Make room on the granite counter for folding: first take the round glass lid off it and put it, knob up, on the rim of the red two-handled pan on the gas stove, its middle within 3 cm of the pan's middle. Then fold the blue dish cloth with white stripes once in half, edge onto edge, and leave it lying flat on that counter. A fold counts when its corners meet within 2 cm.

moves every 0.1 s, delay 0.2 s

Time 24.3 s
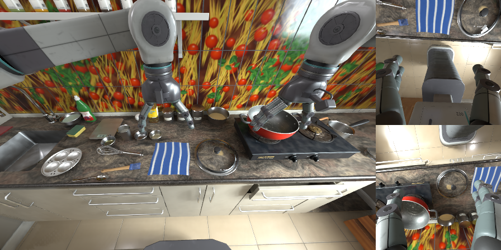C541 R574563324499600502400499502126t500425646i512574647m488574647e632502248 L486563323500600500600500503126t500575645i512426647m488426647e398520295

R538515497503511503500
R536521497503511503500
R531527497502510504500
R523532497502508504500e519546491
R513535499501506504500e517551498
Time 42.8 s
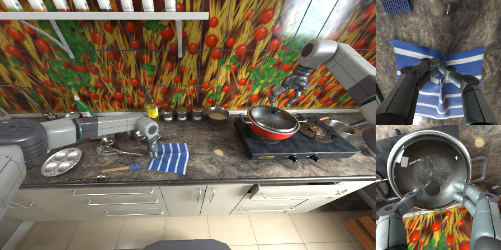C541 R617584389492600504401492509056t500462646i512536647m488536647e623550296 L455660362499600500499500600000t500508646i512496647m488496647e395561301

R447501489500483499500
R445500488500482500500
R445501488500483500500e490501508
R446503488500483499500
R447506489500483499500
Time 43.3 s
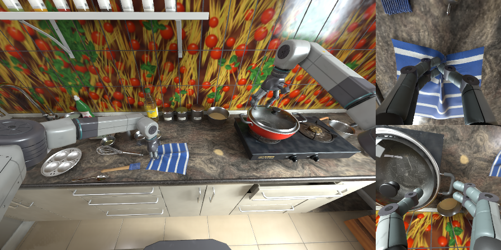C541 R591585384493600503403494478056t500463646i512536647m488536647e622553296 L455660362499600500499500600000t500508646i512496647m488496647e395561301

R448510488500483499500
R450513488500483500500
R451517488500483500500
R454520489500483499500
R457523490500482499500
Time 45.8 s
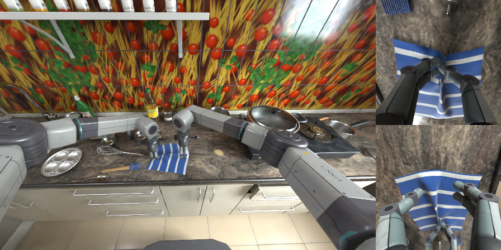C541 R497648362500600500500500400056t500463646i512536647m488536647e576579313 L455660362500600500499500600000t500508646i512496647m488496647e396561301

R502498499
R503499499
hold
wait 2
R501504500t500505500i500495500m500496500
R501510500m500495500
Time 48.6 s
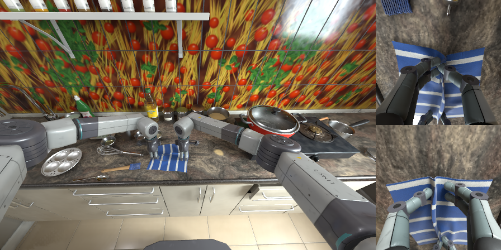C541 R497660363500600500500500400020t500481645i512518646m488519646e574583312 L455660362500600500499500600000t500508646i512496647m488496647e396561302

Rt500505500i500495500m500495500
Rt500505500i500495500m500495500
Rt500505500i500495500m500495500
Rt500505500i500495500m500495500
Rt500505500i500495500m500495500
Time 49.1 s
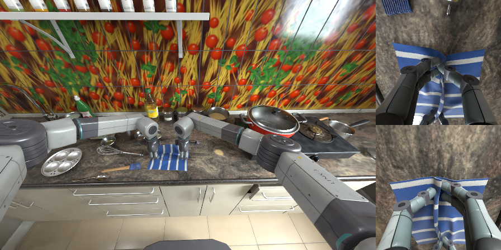C541 R497660364500600500500500400008t500487645i512512646m488513647e574583312 L455660362500600500499500600000t500508646i512496647m488497647e396561302

Rt500504500i500495500m500495500
Rt500505500i500495500m500495500
Rt500505500i500495500m500495500
Rt500500499i500494500m500494500
Rt500500499i500498499m500493499
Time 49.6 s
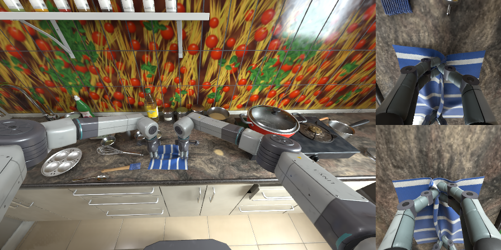C541 R497660364500600500500500400000t500492646i512506647m488507647e574583312 L455660362500600500499500600000t500508646i512496647m488497647e396561302

Rt500511495i500492496m500492496
Rt500520491i500487493m500488493
R501500499t500525487i500482491m500484491 L500499499500500500500
R501491499 L499490499
R501480500 L499480500
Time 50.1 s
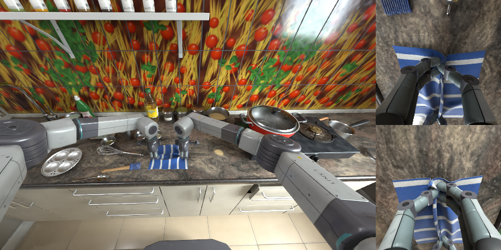C541 R497660364500600500500500400000t500492646i512505647m488504647e574583312 L455660362500600500499500600000t500508646i512496647m488496647e396561302

R502470504 L500470504
R502469507 L502468507
R501468511 L501467512
R500470515 L500470515
R501472518 L501472518
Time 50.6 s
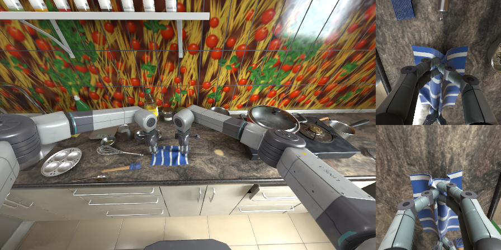C541 R498648366500600500500500400000t500493646i512505647m488504647e575579313 L455648365500600500499500600000t500507646i512496647m488497647e394556301

R501474519 L501473519
R501477517 L500478517
R501481514 L501481514
R501489507 L501489507
hold
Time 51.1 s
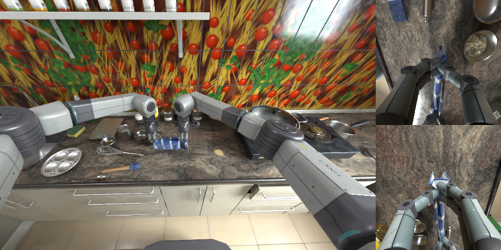C541 R497635375500600500500500400000t500493646i512505647m488504647e570572315 L455635374500600500499500600000t500507646i512496647m488497647e398552302

hold
hold
hold
hold
L501499499
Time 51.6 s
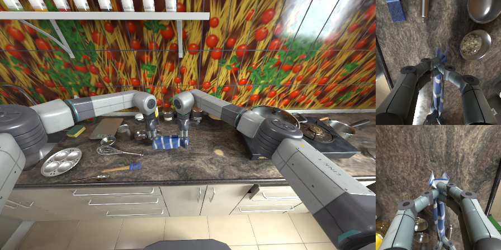C541 R497633377500600500500500400000t500493646i512505647m488504647e569570315 L455633376500600500499500600000t500507646i512496647m488497647e399551303

hold
hold
hold
hold
hold
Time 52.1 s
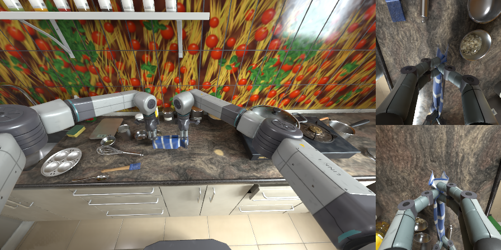C541 R497634377500600500500500400000t500493646i512505647m488504647e569570315 L455633376500600500499500600000t500507646i512496647m488497647e399551303

hold
hold
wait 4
R501505491505500500500 L501505492505500500500
R501511483509500500500 L501511484509500500500
R502514477511500500500 L501513477511500500500e481496489
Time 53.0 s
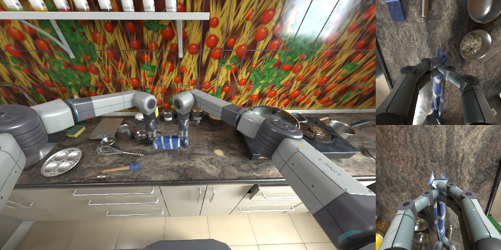C541 R497634377500600500500500400000t500493646i512505647m488504647e569570315 L455633376500600500499500600000t500507646i512496647m488497647e399551303

R501512475512500500500 L501512475512500500500e483494489
R501512474513500500500 L500512474513500500500
R501510474513499500500 L500510473514500500500
R501510472513499500500 L501510472514500500500
R501509472513500500500 L501509473513500500500
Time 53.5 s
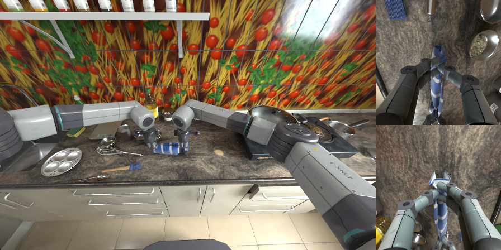C541 R497641367500598520500520402000t500493646i512505647m488504647e581573313 L455641366500598520499480598000t500507646i512496647m488497647e389549297

R501510473512500501500 L501510472511500500500
R501511473511500500500 L501510473510500500500
R501512474509500500500 L500512474509500501500
R500513475508500500500 L500513476509500501500e497505498
R501514476508500500500 L501515476508500500500e498507499
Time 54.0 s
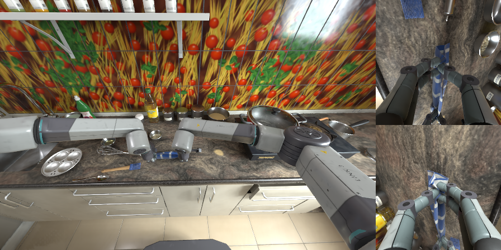C541 R498647353500591542501542409000t500493646i512505647m488504647e589575312 L455647352500591542499458591000t500507646i512496647m488497647e381548291

R501514476508500500500 L501515476508500500500e498511499
R501512479507500500500 L501512479507500500500e499513499
R500511482506500500500 L500510482506500500500e501511500
R501505490 L500505489
R501502496
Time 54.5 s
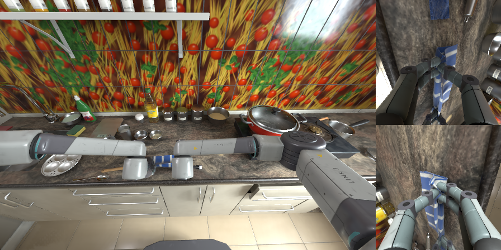C541 R498654341499584555501555416000t500493646i512505647m488504647e589579311 L455654341500584555500445584000t500507646i512496647m488497647e379553290

hold
hold
hold
hold
Rt500519489i500485492m500487492 Lt500481489i500514492m500513493
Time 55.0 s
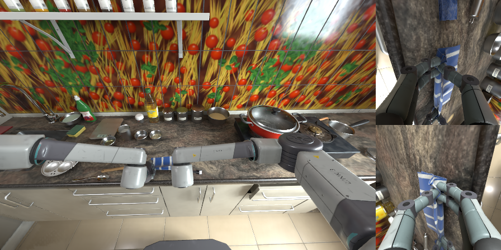C541 R498656339499582557501557418000t500493646i512505647m488504647e588580310 L455656338500582557500443582000t500507646i512496647m488497647e379554289

Rt500504496i500499497m500501497 Lt500496496i500500497m500499498
Rt500487499i500515499m500516499 Lt500513499i500484499m500484500
Rt500480501i500519500m500520501 Lt500520500i500481500m500481500
Rt500480501i500519500m500519501 Lt500520501i500480501m500480501
Rt500490501i500510501m500510501 Lt500510501i500489501m500489501
Rt500497500i500504500 Lm500495500
Li500499500
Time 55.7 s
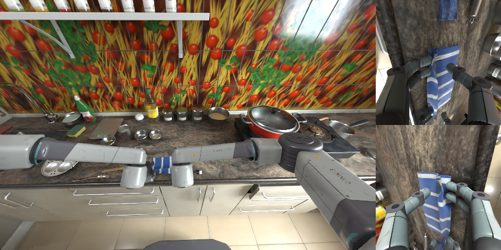C541 R498656339500582557501557418032t500475645i512523646m488524646e588580310 L455656338500582557500443582032t500526645i512477646m488477647e379554289

R501496494499500500500 L501496495499500500500
R501491487496500500500 L501491487496500500500
R504483483493500500500 L498483482493500500500
R508476482489500500500 L493476482489500501500
R512470487486500500500 L488470487487500501500
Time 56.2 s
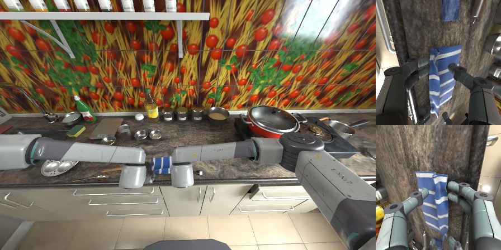C541 R498654336500584554501554416035t500473646i512525646m488525647e589580310 L455654335500584554500446584035t500527646i512475647m488475646e378553288

R517465494485501500500 L485466494485500500500e485480479
R519462498484500500500 L483462498484499500500e484481478
R519464499485500500500 L483463500484500500500e487486481
R518467499486500500500 L484467499486500500500
R513475499490500500500 L488474499490500500500
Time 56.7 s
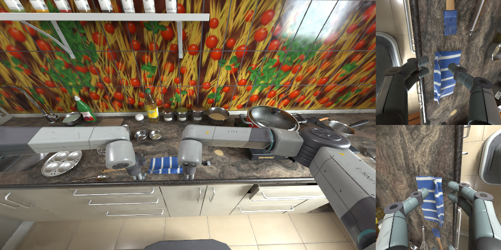C541 R505637331500595530501530405035t500473646i512525646m488525647e598573309 L447637330499595531499469595035t500527646i512475647m488474646e370544279

R509483500493500500500 L493482499493500500500
R504493499 L497492498
hold
L501499499
hold
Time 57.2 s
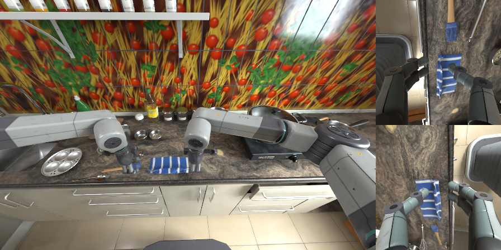C541 R510628331500599517500517401035t500473646i512525646m488525647e603569308 L443628329500599517500483599035t500527646i512475647m488474646e367541272

hold
R495506503497500500500 L508507504497500500500
R487514508494500500500 L517515509494500500500
R481522514491500500500 L524522514491500500500
R478525516489500500500 L527525516489500500500
R478526516488500500500 L528526516489500500500
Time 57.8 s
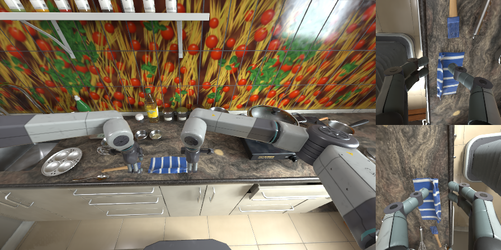C541 R506633333500599511501511401035t500473646i512525646m488525647e600571309 L447633333500599511500489599035t500527646i512475647m488474646e371542279

R479527514489500500500 L527527514490500500500e537514535
R483530510492500501500 L523531511492500500500
R489532506496500501500 L516533507495500500500
R495530502 L509531503
R499524499500500500500 L503525499
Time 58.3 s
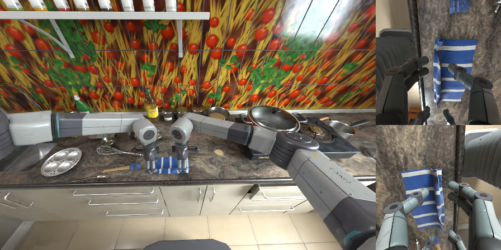C541 R496648340500600492500492400035t500473646i512525646m488525647e584579311 L460649339499600492500508600035t500527646i512475647m488474646e388548296

R501512494 L500514494500500499500
R501503491 L500504490
R501499489 L501498489
R501499488 L501498489
R501498488 L501498489
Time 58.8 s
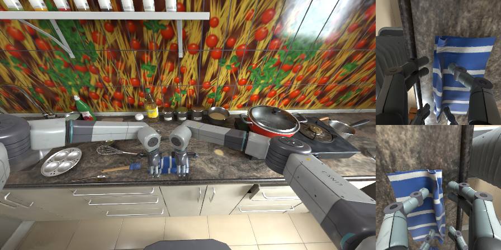C541 R495657338500600491500491400035t500473646i512525646m488525647e581584310 L462658337500600491500509600035t500527646i512475647m488474646e392555299

R501498489 L501499489
R501499488 L501498488
R502499488e503498500 L501498488
R502498489 L501498488
R501498490 L501499489
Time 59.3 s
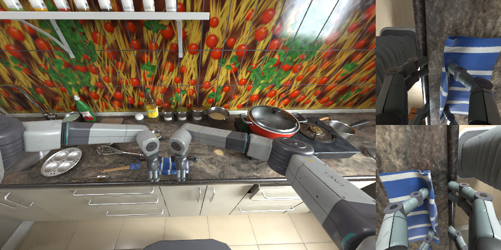C541 R495657332500600491500491400035t500473646i512525646m488525647e583585310 L462658332500600491500509600035t500527646i512475647m488474646e390554298

R500499493
hold
L500498499
hold
hold
hold
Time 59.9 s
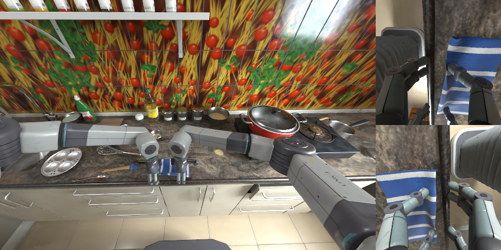C541 R495657330500600491500491400035t500473646i512525646m488525647e584584310 L462658329500600491500509600035t500527646i512475647m488474646e389554297

hold
R500498499
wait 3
R501490499 L501489499
R502479499 L499478499501500500500
R506470499503500500500 L493468499503500500500e490482491
R512466499505500500500 L485464499505500501500
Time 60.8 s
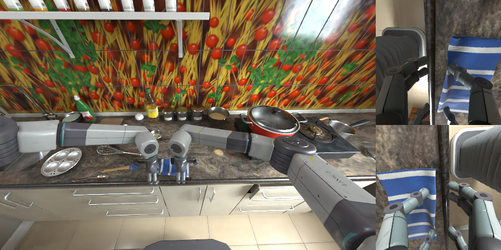C541 R495654329500600491501491400035t500473646i512525646m488525647e584584310 L462655329500600491500509600035t500527646i512475647m488474646e388553296

R519464499508500500500 L478463499508500501500
R523467500509500500500 L474467499509500500500
R524467500510500500500 L473467500509500500500
R523469500509500500500 L473469500509500500500
R518476500507500500500 L479475499507500500500
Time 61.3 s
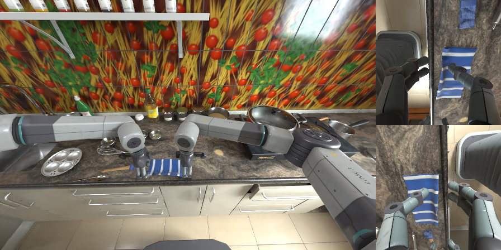C541 R503638330500600504500504400035t500473646i512525646m488525647e594575310 L451638329500600504500496600035t500527646i512475647m488474646e377544286

R514482500505500500500 L485481499505500500500
R508490500503500500500 L493490500503500501500
L498496500
hold
hold
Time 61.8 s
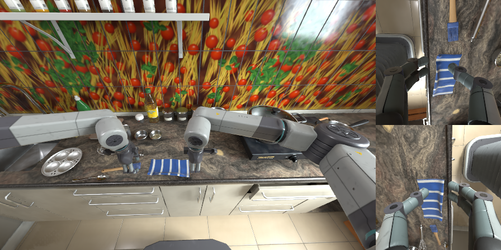C541 R510628331499599514501514401035t500473646i512525646m488525647e603569308 L443628330500599514500486599035t500527646i512475647m488474646e368542274

hold
hold
hold
hold
hold
hold
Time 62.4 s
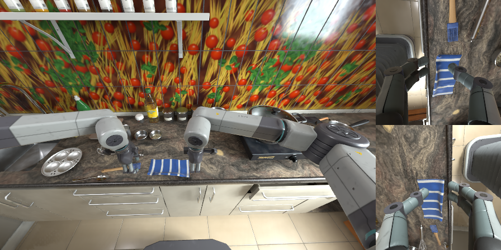C541 R510628331500599514501514401035t500473646i512525646m488525647e603569308 L443628330500599514500486599035t500527646i512475647m488474646e368541274

hold
hold
hold
hold
hold
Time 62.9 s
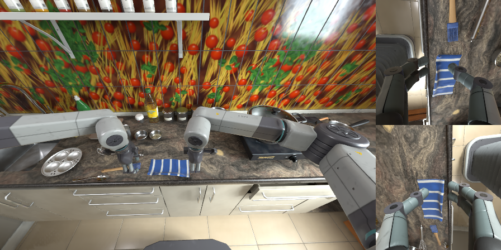C541 R510628331500599514501514401035t500473646i512525646m488525647e603569308 L443628330500599514500486599035t500527646i512475647m488474646e368541274

done
